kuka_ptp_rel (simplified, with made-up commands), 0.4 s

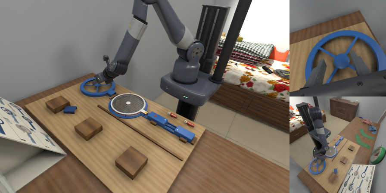R joints 30 51 102 -99 41 -34, 409 -363 71, 5 -77 -64, -100 -6 -1, 56. Torso joints 502. Camera 854 337 528, -65 -51 -57, -65 76 6

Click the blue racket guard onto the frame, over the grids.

PTP_REL {A1 0.93, A2 3.45, A3 -1.43, A4 -3.19, A5 0.83, A6 3.31}
